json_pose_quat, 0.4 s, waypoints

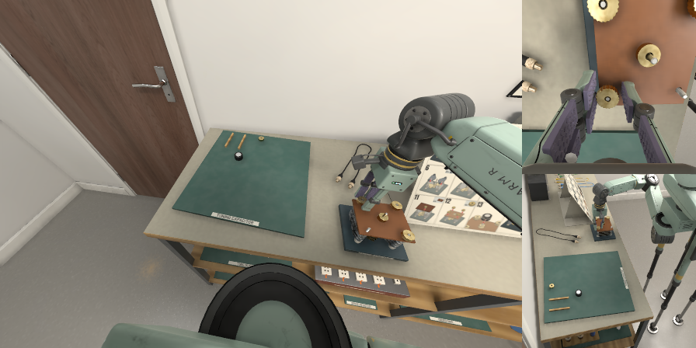R 541 -232 98, 1 0 -100, -100 8 -1, 28. Base. Camera 235 12 494, 67 10 -74, 15 -99 0
{"arm": {"position": [0.541, -0.232, 0.098], "rotation": [0.003, -0.680, 0.733, -0.001], "gripper": 0.028}, "base": [0.000, 0.000, 0.000]}

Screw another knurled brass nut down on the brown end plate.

{"arm": {"position": [0.542, -0.228, 0.098], "rotation": [0.000, -0.679, 0.734, 0.001], "gripper": 0.027}}
